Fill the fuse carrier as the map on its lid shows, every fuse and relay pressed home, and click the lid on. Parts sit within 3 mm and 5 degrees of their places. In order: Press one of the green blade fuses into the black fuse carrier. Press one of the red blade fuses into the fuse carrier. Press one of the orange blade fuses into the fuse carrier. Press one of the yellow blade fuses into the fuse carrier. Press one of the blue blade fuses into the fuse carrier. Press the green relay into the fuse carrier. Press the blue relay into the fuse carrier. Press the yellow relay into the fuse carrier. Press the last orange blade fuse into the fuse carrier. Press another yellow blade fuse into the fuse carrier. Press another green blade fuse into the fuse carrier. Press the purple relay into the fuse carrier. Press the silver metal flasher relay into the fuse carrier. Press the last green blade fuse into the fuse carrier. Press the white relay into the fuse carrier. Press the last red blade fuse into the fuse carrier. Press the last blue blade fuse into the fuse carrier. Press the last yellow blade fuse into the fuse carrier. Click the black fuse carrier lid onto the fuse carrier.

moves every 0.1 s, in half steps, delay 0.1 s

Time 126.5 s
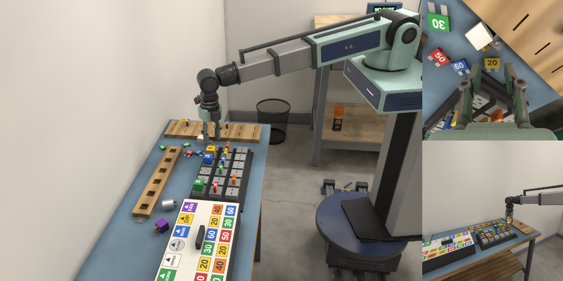C532 R489679535501600498584500554038e512618541

R494530509490500491500
R499532504
R500526500
R500518500
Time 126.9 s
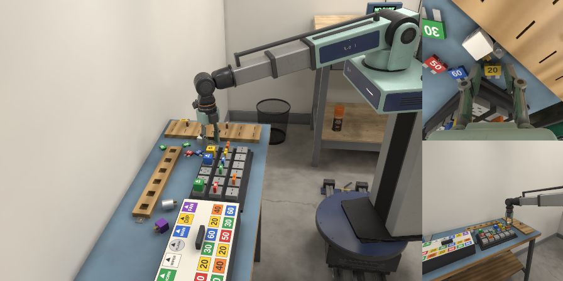C532 R488684536505600494584500554038e510623544

R500510500
R500506500500500500462
R500502500
hold
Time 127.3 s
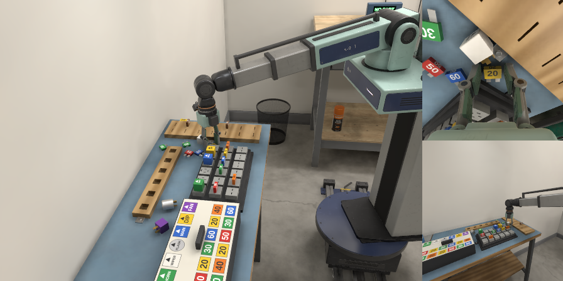C532 R488685536505600493584500554038e510624544

hold
hold
hold
R500498500
R500486500
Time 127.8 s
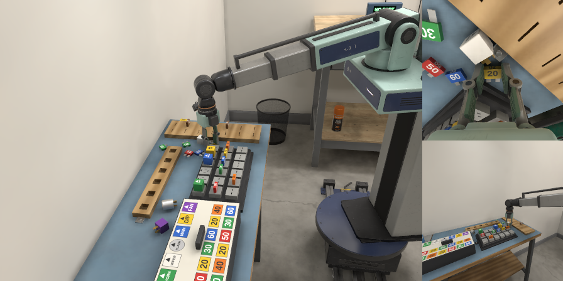C532 R488685536505600493584500554028e510624544

R500470498500498502500
R501440486502494511500
R505418468505490522500
R509408443510482537500
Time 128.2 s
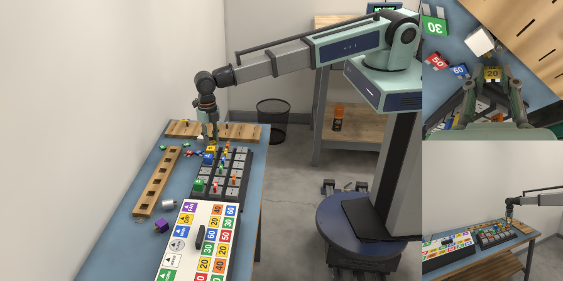C532 R488679535502600494583502555028e510620544

R512414423515476551500
R513430409519470560500
R515442401522468565500
R516456397526468566500
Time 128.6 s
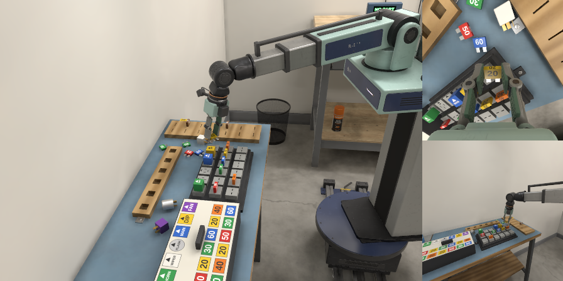C532 R490665521472596502571520568028e530608528

R514464396530468566500
R514474396534470565500
R514480396536472564500
R514484395540474565500
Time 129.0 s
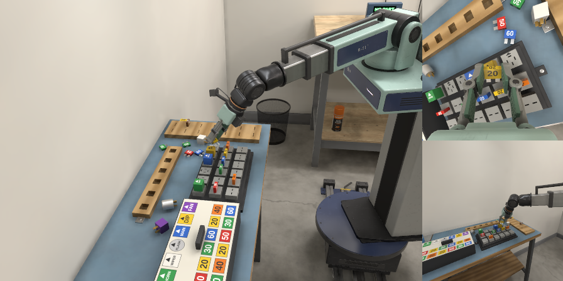C532 R492660505439578510549528583028e549612512

R512490394543476563500
R512496394545478564500
R510502394547482562500
R512510394549484561500
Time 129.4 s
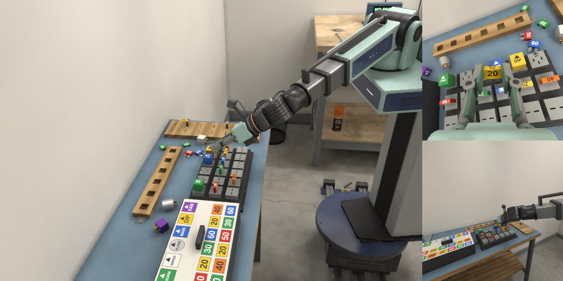C532 R495660488415550516530520593028e562625495

R510516396548488558500
R509528408543492553500
R508536424537494546500
R506540450526498531500
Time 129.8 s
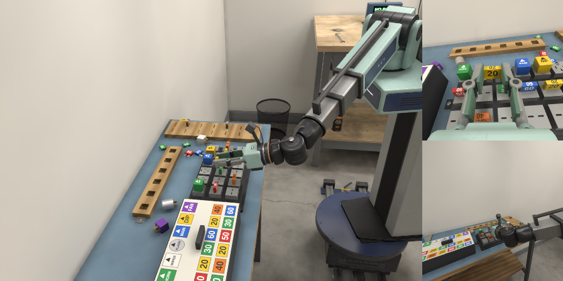C532 R497663473404517520521504598028e568645479

R504536472514498518500
R500524490
R500514498
hold
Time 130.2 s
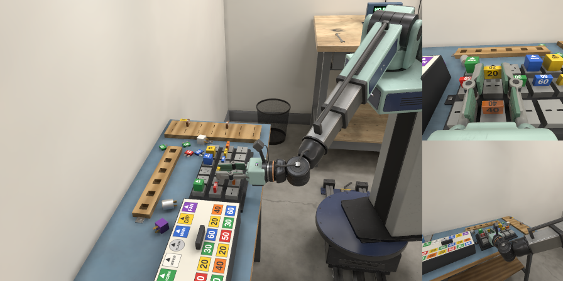C532 R497668470402508520520500598028e568653476

hold
R500500500
hold
R500502500
R499506498500502500500
R499510498
R499512498
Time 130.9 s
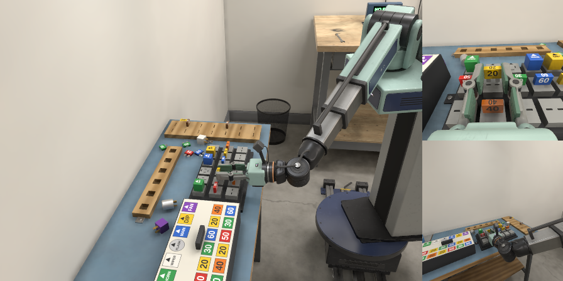C532 R497669470402509520520500598028e568654475

R500512500
R500512500
R500514500
R500518500
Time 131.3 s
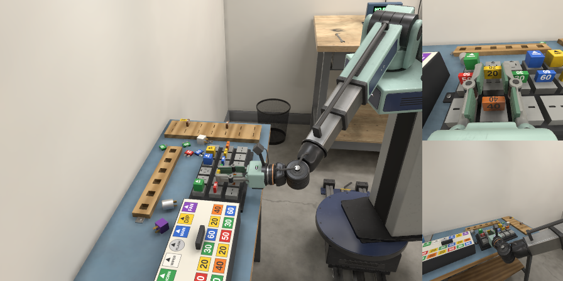C532 R497671470403508521521500598028e568655475

R500522500499500498500
R500528500499500496500
R500530500497500493500
R498534500498500491500
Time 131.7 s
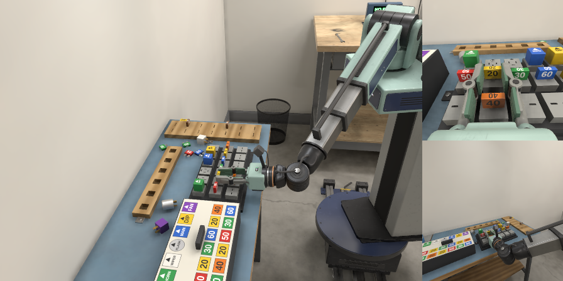C532 R497672470402507521521500598028e568658475

R498534500496500489500
hold
hold
hold
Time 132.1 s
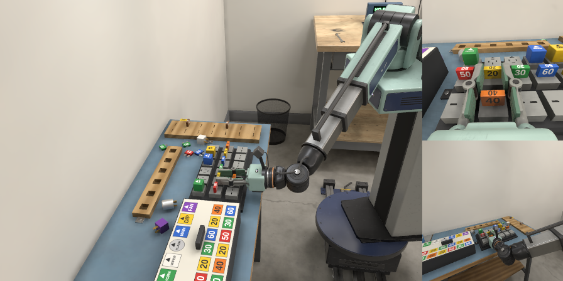C532 R497673470402508521521500598028e567658475

R496504499500500500500
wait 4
R498502500
hold
R499506498500500498500
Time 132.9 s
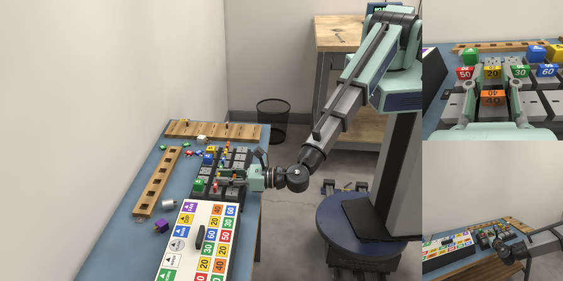C532 R497673470403508521521500598028e568658475

R498508500
R498504500
R498500500
R498498500
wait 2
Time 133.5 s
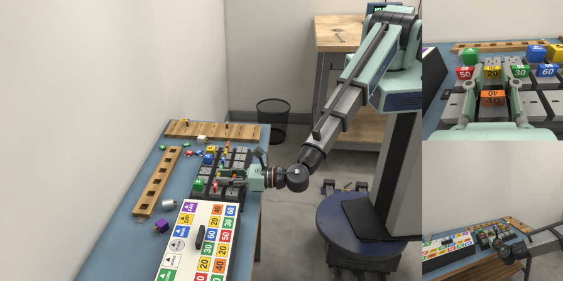C532 R497673470403509521521500598028e568658475

R499500498500500500510
R498498500500500502505
R498486500
R496468501495500503500
R487438513481508502500
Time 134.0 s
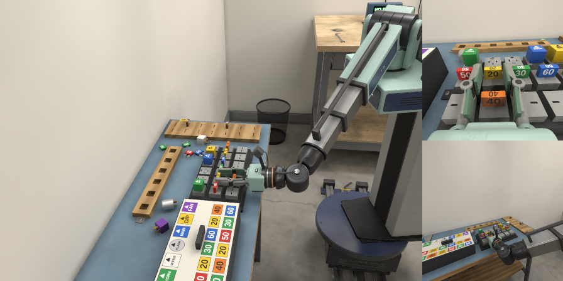C532 R497673470403508521521500598037e567657475

R475418529463516500503
R458410550444528495500
R444420565430538490500
R436436573421544488500
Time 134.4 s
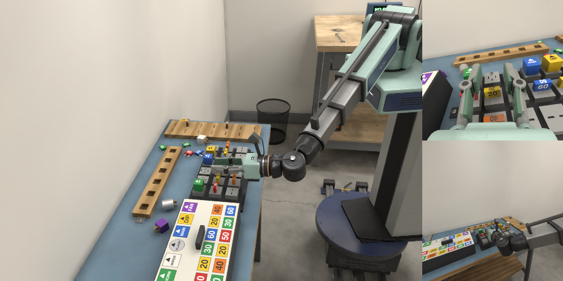C532 R493662473404512526528516595036e564646475

R430450578417548487500
R428460582415550486500
R427468584415552484500
R425476583417552485500
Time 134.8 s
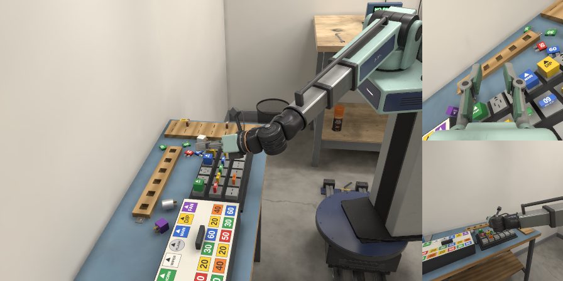C532 R481652487416538540555553565036e545623481

R425484583417554485500
R425490585419556485500
R426496587419556485500
R426502587419556485500
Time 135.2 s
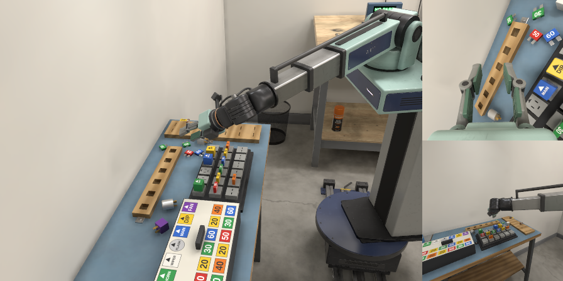C532 R470649499431560540571566523036e531613490

R426510587420558483500
R424516587422558484500
R424526587422558482500
R424534587425558480500
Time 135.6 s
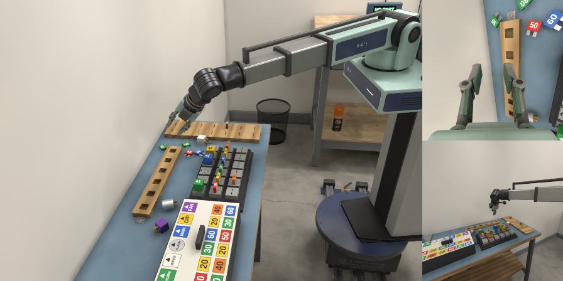C532 R458651513449581527576558471036e511603507

R426546587427558479500
R429564584432556476500
R436582580436552475500
R448594564448542476500
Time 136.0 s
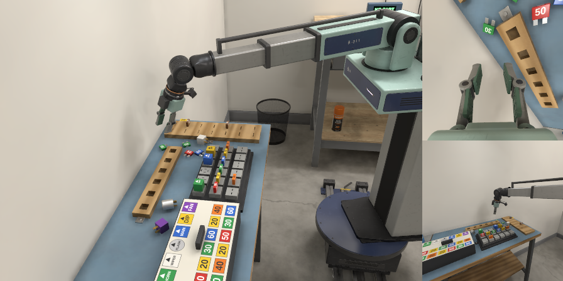C532 R446657526464593505565529429036e491603529

R462596547462532479500
R478584526479518485500
R489562514490510489500
R497538505
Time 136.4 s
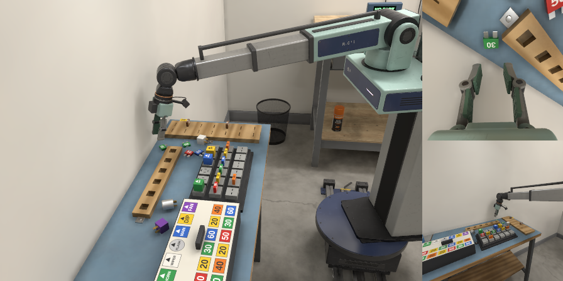C532 R439672535476596488550502414036e478615545

hold
hold
hold
hold
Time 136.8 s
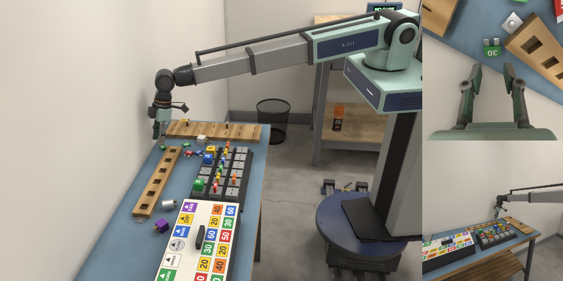C532 R438677536478597487549500413036e476619546

R500506500500498500500
R500514500500496500500
R500524500500494500500
R500534502500494500500
R500534502500494500500
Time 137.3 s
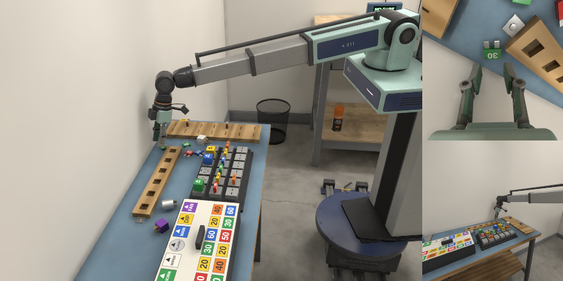C532 R439680536478597487551500414036e476621547

R498532500
R498524500
R500516500
R500510500
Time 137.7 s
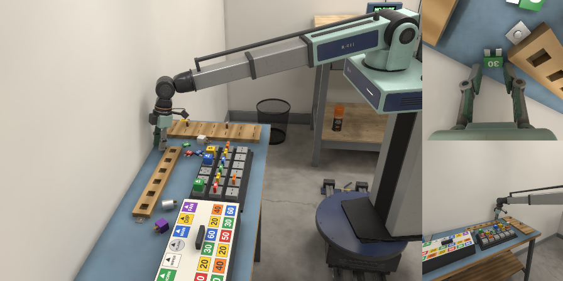C532 R438684536478597486553500415036e475625547

R502504500500500498464
hold
hold
hold
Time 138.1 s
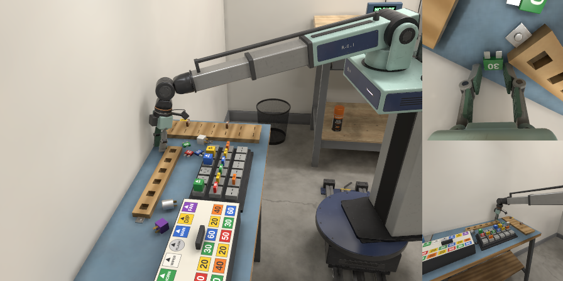C532 R438685536479597487553500415028e475626547

hold
hold
R500498500
R500488500
R500474498500502500500
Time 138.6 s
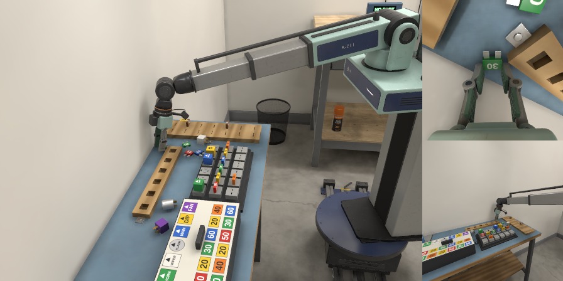C532 R438684536479597486553499415028e475625547

R509448486500508500500
R523430471502516500500
R546422443502530500500
R568432419502542500500
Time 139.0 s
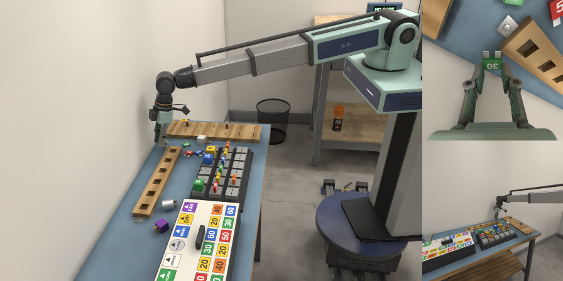C532 R440677533478597488548500412028e476620545

R583456398500554500500
R590480389500558500500
R589514393500558502500
R580542404500552502500
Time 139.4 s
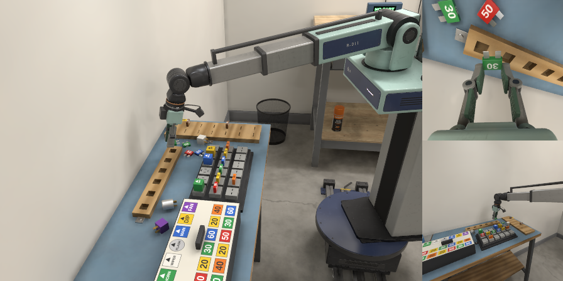C532 R455670516476597496518500402028e493612525

R560566428500540502500
R540576452498526500500
R520568476500514500500
R509552490
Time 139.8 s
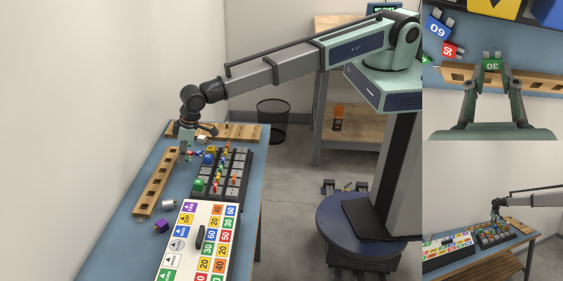C532 R463681506475597500500500400028e501622515

R503530497500502500500
hold
hold
hold
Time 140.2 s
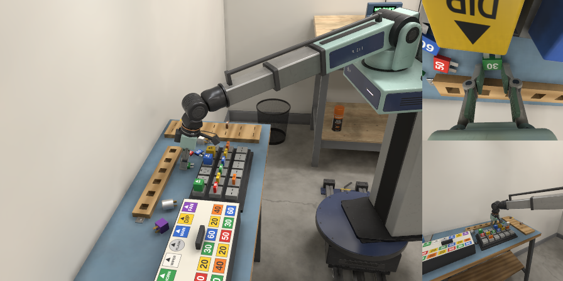C532 R464685506475597500499500400028e501625514

hold
R500500500500500500510
R500500500500500500509
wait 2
R500492500
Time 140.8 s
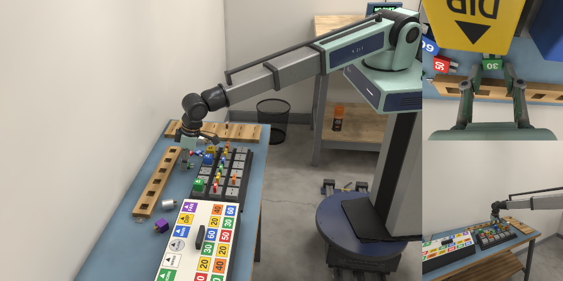C532 R464685506475597500499500400037e501625514

R500478500500498500500
R500466500505480497500
R500462500512450494500
R500468500519418490500
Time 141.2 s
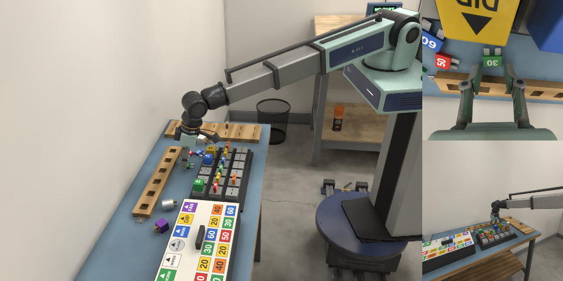C532 R464681506475597500504501400037e501621514

R502476500524394487500
R502482500524380485500
R502486500524374485500
R502490500522370487500
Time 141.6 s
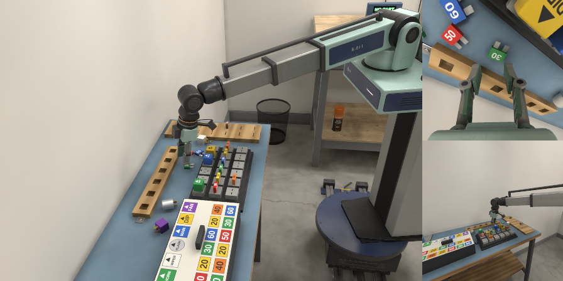C532 R464677506482598500557511418037e497618514

R500492498518370486500
R500492500516370485500
R500494500514370485500
R502494500511370486500
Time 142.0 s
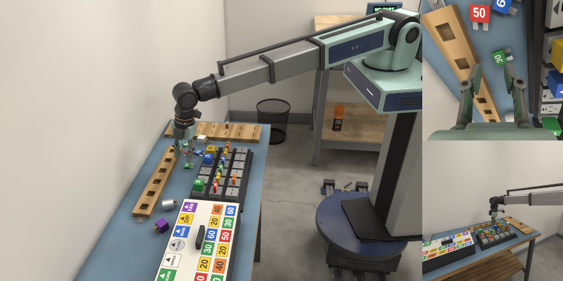C532 R464676506489599500597510477037e493616514

R502496500508370485500
R502496500505370487500
R500498500503368486500
R500500500501368486500
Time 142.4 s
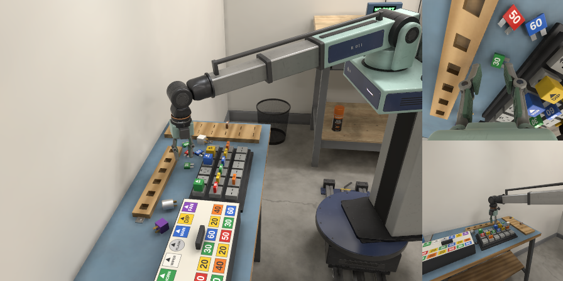C532 R464675506496600500592504538037e490616514

R500500500499370485500
R502502500497378487500
R502504500494390488500
R502506500494412490500
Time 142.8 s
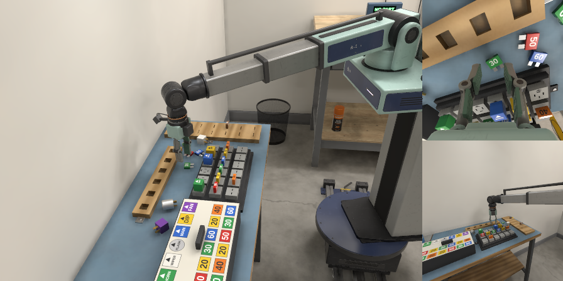C532 R464675506505600500538498593037e485616514

R500508500496436493500
R500508500497460495500
hold
hold
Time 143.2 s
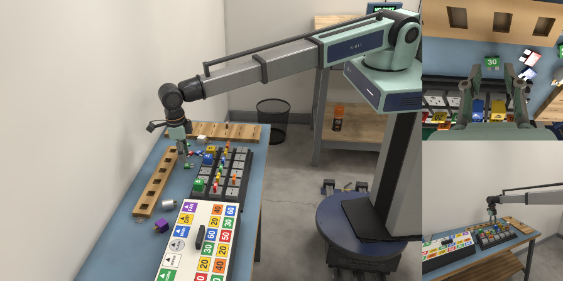C532 R464676506508600500505499600037e483617514

hold
hold
R500506500
R500514500
R500528498498504500500
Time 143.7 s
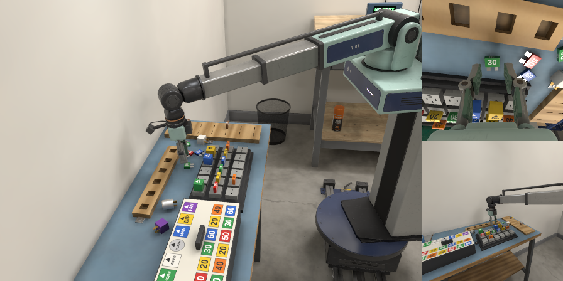C532 R464677506509600500501500600037e483618514

R502536499
R502540499
R502536500500502500500
R500526500
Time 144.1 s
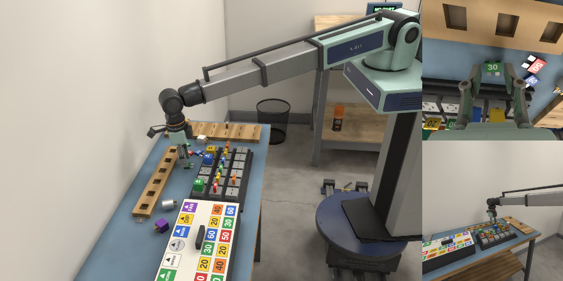C532 R465682506509600499503500600037e483623514

R500516500
R500508500
R500504500500500500463
hold
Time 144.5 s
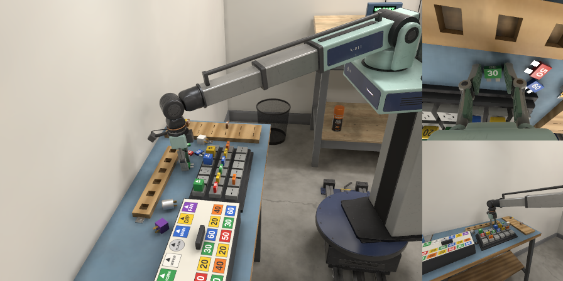C532 R465685506509600499503500600037e483624514

hold
hold
hold
hold
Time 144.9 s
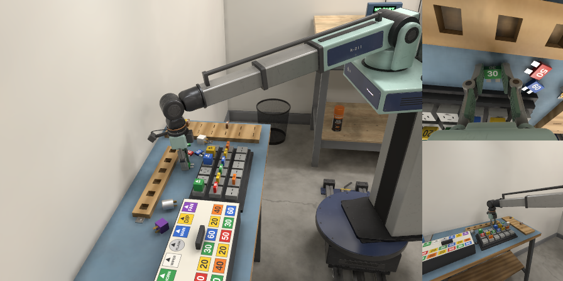C532 R465685506509600499503500600028e483625514

R500498500
R500486500
R500468498500500502500
R508436492502500509500
R517410481504502517500
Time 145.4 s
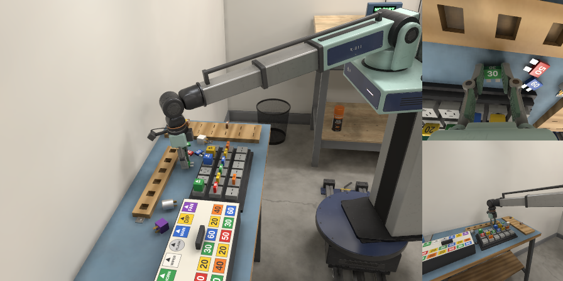C532 R465681505508600499503500600028e484621514

R533394463507504532500
R547396447509506547500
R559410432511506560500
R565424425513506567500
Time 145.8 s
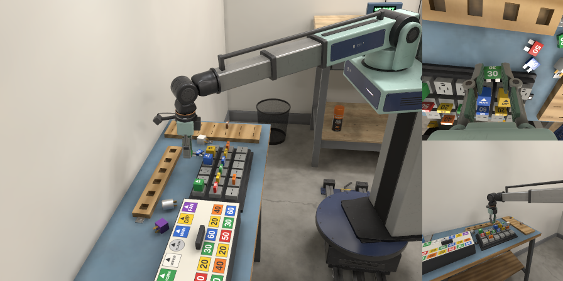C532 R471665498486599504506497600028e502607506

R566442421512508571500
R566454421512508573500
R568466419512506573500
R569474417511506575500
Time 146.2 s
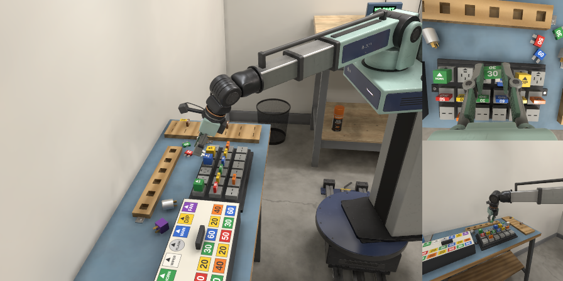C532 R480657488454588511512494599028e524605496

R569482417509504574500
R569490415509504574500
R569500417509504574500
R567508417509502574500
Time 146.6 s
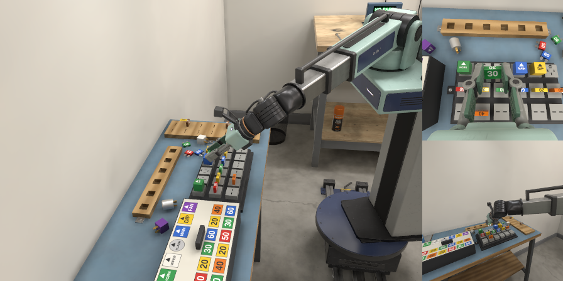C532 R492655475424562517517494598028e551614483

R564520418507502574500
R564532420506500571500
R555550431504500563500
R544560445503500550500
